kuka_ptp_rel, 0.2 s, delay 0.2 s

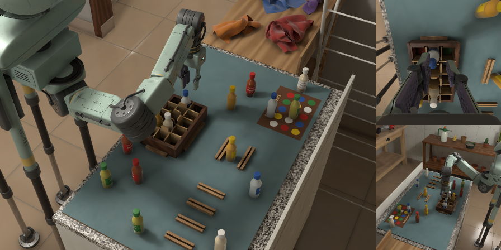R joints 22 111 -69 115 118 -99 9, 520 263 159, 0 1 -100, 100 0 0, 28. Torso joints 614. Base. Camera 1096 -781 1273, -33 58 -74, 87 49 0

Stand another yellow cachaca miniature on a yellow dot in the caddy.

PTP_REL {A1 -5.24, A2 -0.21, A3 -3.46, A4 -8.85, A5 -2.39, A6 -0.71, A7 -4.36}
GRIP(35.9)
SET_torso({t1 1.0})
